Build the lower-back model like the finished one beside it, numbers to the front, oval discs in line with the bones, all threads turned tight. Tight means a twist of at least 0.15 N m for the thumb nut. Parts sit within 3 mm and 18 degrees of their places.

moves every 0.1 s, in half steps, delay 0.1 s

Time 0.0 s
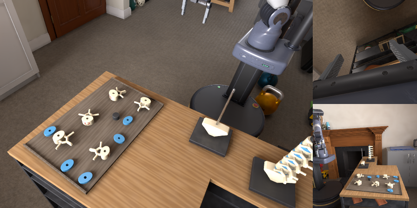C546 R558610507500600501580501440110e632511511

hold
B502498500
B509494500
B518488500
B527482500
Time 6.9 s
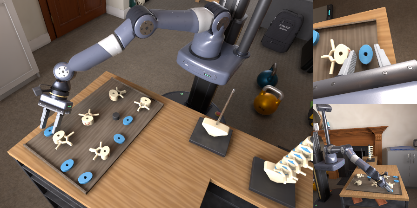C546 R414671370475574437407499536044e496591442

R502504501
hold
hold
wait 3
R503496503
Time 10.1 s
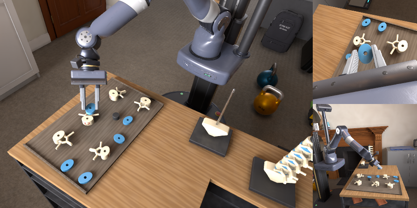C546 R465634371513574434402499480033e516542446

R628456508498450499500
R629456509500450500500
R629458509501450498500
R628458508501450498500
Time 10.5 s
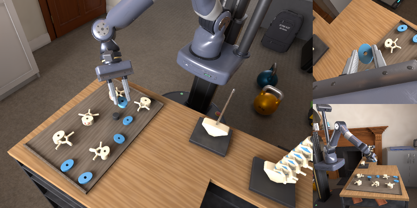C546 R492625373535573442415499447033e526532446

R629458509501448498500
R627460510500450500500
R626462512500450500500
R628460512501450498500
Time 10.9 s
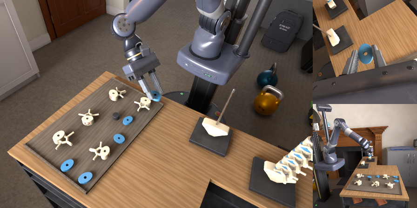C546 R519616375554574459441499420033e538524446

R625460514501452498500
R625462514500452500500
R624464511500458500500
R622466510501466498500
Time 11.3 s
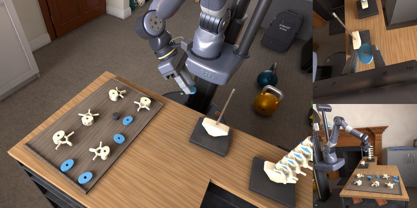C546 R546608377564574480471499404033e550519446

R614474509501478498500
R600482507500488500500
R562496503
R523506502
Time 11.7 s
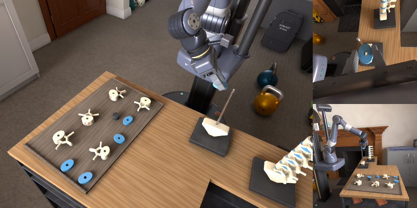C546 R567605378566574487481499402033e560515449

R504506502
hold
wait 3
R497500501
hold
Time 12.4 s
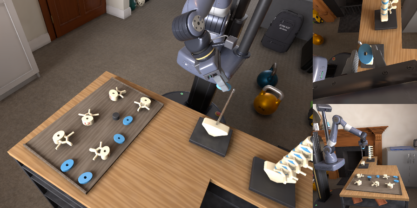C546 R567606378566574487481499402033e560516448

hold
hold
R509500504500502500500
R518500504500506500500
R527500503500510500500
